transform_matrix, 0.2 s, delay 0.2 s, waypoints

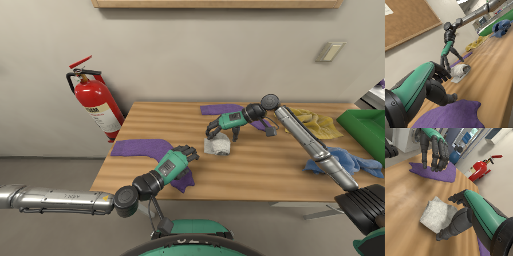R 453 -124 877, 1 13 -99, 6 99 13, 96, tips 15 -11 123, 21 100 126, 4 104 125, -13 105 122, -28 100 105. L 331 5 885, 44 -41 -80, -59 54 -60, 44, tips 15 -17 125, 21 -76 125, 4 -76 125, -13 -76 121, -28 -79 109. Base. Head 0 43. Camera 127 0 1316, 66 0 -75, 0 -100 0
right matrix: -0.998 0.062 0.015 0.453 0.063 0.989 0.131 -0.124 -0.007 0.132 -0.991 0.877; gripper: 0.096; thumb: 0.015 -0.011 0.123; index: 0.021 0.100 0.126; middle: 0.004 0.104 0.125; ring: -0.013 0.105 0.122; little: -0.028 0.100 0.105
left matrix: -0.676 -0.590 0.443 0.331 -0.737 0.536 -0.412 0.005 0.006 -0.605 -0.797 0.885; gripper: 0.044; thumb: 0.015 -0.017 0.125; index: 0.021 -0.076 0.125; middle: 0.004 -0.076 0.125; ring: -0.013 -0.076 0.121; little: -0.028 -0.079 0.109
base: 0.000 0.000 0.000
head: -0.001 0.751

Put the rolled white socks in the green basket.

right matrix: -0.996 0.080 0.030 0.451 0.085 0.963 0.257 -0.137 -0.008 0.259 -0.966 0.851; gripper: 0.086; thumb: 0.015 -0.005 0.125; index: 0.021 0.099 0.126; middle: 0.004 0.098 0.125; ring: -0.013 0.099 0.122; little: -0.028 0.099 0.105
left matrix: -0.681 -0.585 0.441 0.331 -0.733 0.540 -0.414 0.004 0.004 -0.605 -0.796 0.884; gripper: 0.045; index: 0.021 -0.077 0.125; middle: 0.004 -0.076 0.126; little: -0.028 -0.078 0.109
